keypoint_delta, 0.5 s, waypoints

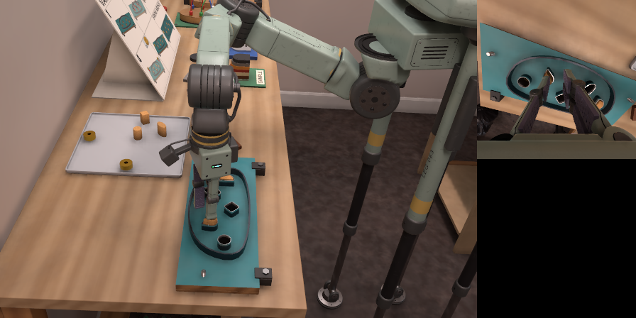R -21 625 680, 0 100 -1, -32 1 95, 24. Base. Camera 687, 3 60 80, 100 -6 0

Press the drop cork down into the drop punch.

R500521500499499500499499500 B500500500
